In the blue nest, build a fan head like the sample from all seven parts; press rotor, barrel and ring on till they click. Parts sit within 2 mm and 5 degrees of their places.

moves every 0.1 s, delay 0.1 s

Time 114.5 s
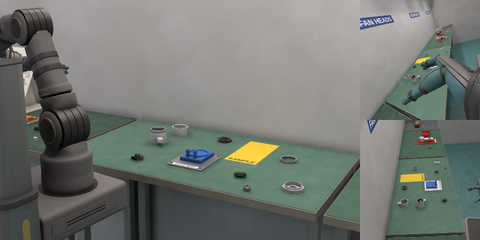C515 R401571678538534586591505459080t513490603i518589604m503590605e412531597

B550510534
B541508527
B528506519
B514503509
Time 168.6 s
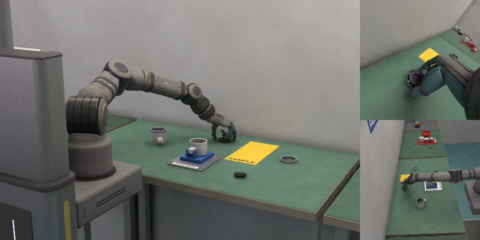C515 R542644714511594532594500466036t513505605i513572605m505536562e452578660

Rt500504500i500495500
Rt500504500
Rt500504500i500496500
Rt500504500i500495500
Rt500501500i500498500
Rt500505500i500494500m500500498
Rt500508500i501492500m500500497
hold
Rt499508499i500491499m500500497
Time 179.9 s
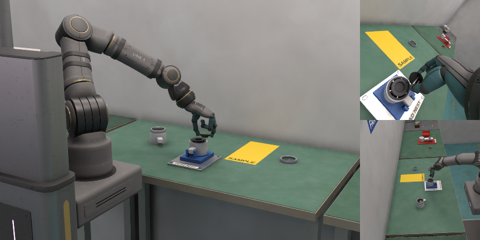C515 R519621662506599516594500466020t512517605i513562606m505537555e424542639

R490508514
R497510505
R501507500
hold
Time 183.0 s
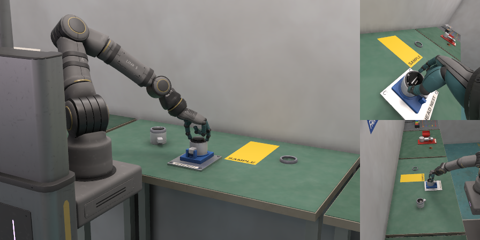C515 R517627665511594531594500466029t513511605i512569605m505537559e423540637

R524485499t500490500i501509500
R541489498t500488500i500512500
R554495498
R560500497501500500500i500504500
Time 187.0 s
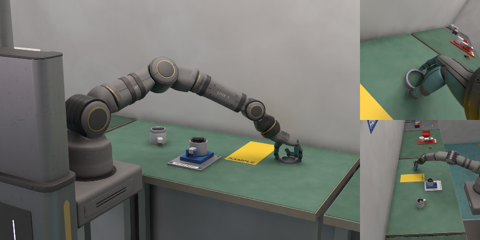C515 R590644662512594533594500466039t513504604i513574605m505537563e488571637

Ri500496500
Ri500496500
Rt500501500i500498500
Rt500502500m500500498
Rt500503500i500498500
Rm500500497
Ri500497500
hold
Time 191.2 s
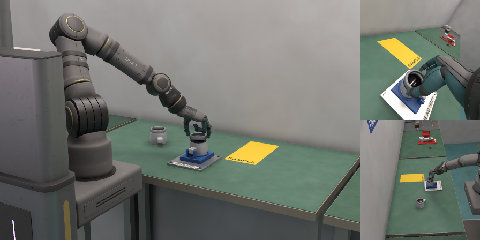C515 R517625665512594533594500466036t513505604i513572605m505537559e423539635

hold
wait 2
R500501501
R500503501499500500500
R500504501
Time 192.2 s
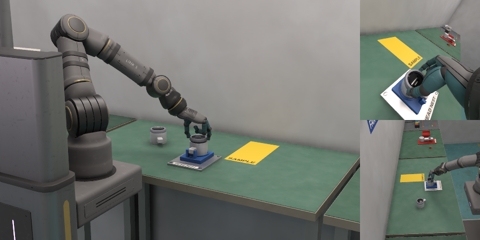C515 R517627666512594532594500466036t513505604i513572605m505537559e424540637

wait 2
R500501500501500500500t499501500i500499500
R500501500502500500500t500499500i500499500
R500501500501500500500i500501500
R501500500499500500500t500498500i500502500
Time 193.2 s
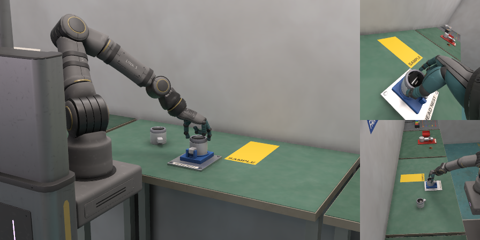C515 R517626666512594532594499466041t513502604i513575605m505537559e423540636

R501493500t500510500i500491500
R501494500t500512500i500489500
R501496500t500504500i500497500
Rt500512499i501489499m500500498
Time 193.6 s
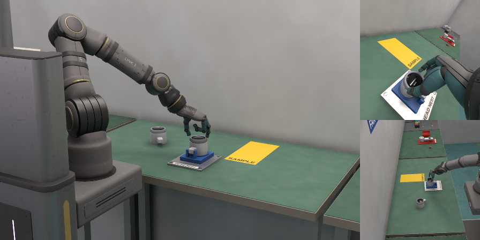C515 R517624665512594532594499466028t513511605i513567605m505537562e422540635

Rt500501500i500498500m500500501
Rt500498500i500499500m500500501
R501501500t500498500
hold
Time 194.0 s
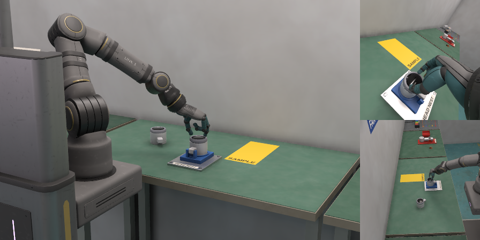C515 R517624665512594532594499466024t513513604i513564605m505537562e422540635

R501501500
R500502500t500501500
hold
R501503500
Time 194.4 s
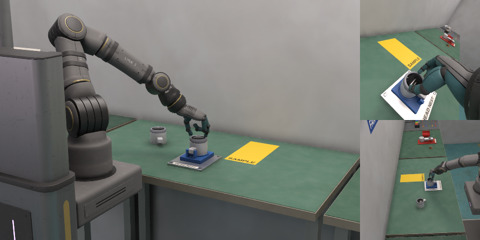C515 R517624665512594532594499466023t513514604i513564605m505537563e422540635

R501503500
R501504500
R500505500
R500507500
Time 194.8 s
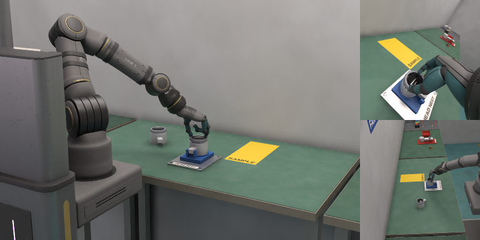C515 R517625665513594533594499466023t513514604i513564605m505537563e423540636

R500509500
R501510500
R501511500499500502500
R500513501t498501500
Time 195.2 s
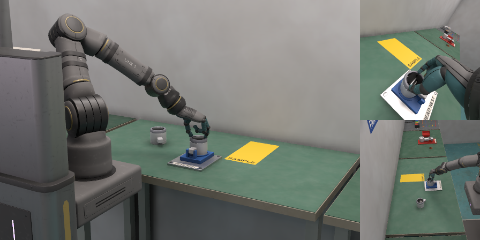C515 R517625665513593533594499466024t514514604i514563605m505537563e423540636

Rt499502500i499499500
Rt499508499i499495500m500500498
Ri500494500
Rm500500497
hold
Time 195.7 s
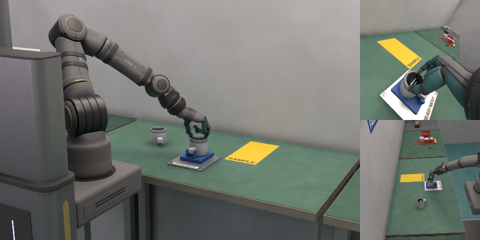C515 R517625665514594533594498466024t514513604i514563605m505537560e423541637

hold
R500507501
R499501500t499507500i499495500
R498489497t499500501i499502501m500500501
R497476492t499485501i499515501m500500502
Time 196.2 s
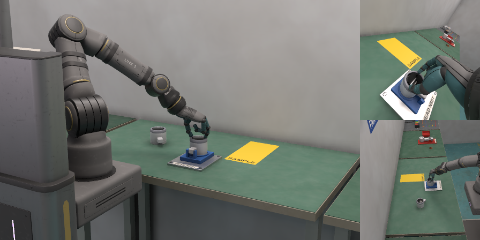C515 R516624665512594532594499466020t513516605i513562605m505537559e422540635

R496465485t500474499i500526499m500500503
R494463480t500478498i500522498
R493467479
R493474480
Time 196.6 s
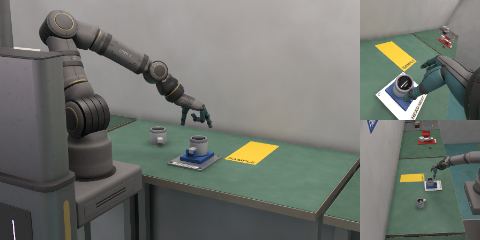C515 R514611659512594532594500466059t513491604i513588604m505537562e416536626

R495482484
R497488489
R499494494
hold
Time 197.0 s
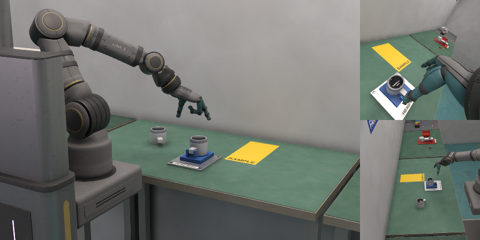C515 R512606654512594532594500466060t513490603i513589604m505537562e412536621

hold
hold
hold
hold
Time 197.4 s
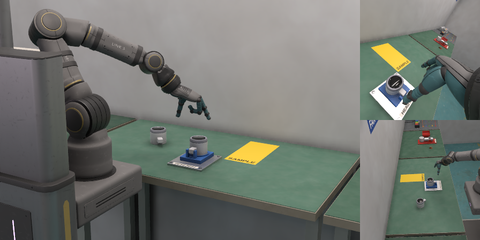C515 R512606654512594532594500466060t513490603i513589604m505537562e412536621

hold
hold
hold
hold
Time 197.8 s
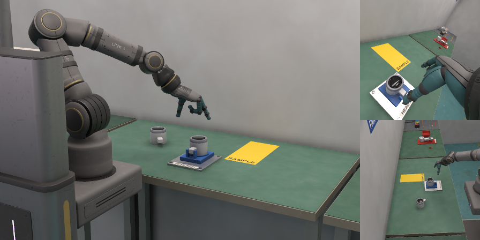C515 R512606654512594532594500466060t513490603i513589604m505537562e412536621

done
